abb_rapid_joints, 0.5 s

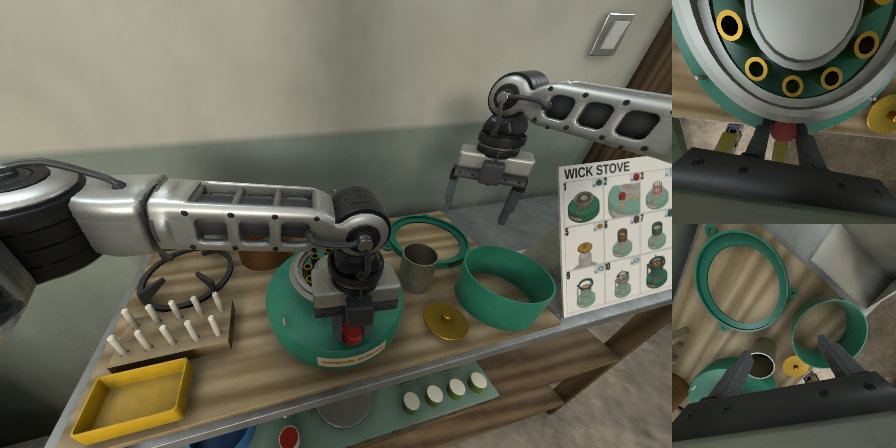R joints 107 55 -101 79 -81 94 -120, 502 -356 183, 0 0 -100, -59 -81 0, 90. L joints 93 2 -97 95 -88 83 -88, 350 -77 86, 0 0 -100, -3 -100 0, 33. Torso joints 382. Base. Camera 126 -15 452, 81 -14 -58, -17 -99 0
T_ROB_R: MoveAbsJ [106.8,54.6,-101.1,79.1,-81.2,94.3,-120.1], vmax, fine, tool0;
T_ROB_R: g_MoveTo 90.0;
T_ROB_L: MoveAbsJ [92.9,1.6,-96.7,95.4,-87.9,83.0,-88.1], vmax, fine, tool0;
T_ROB_L: g_MoveTo 32.9;
Set_torso [382.2];
Set_base [0.0,0.0,0.0];

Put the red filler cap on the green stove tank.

T_ROB_L: MoveAbsJ [92.3,1.6,-96.5,95.2,-88.3,83.2,-105.6], vmax, fine, tool0;
T_ROB_L: g_MoveTo 47.9;
Set_base [-0.1,0.0,0.0];
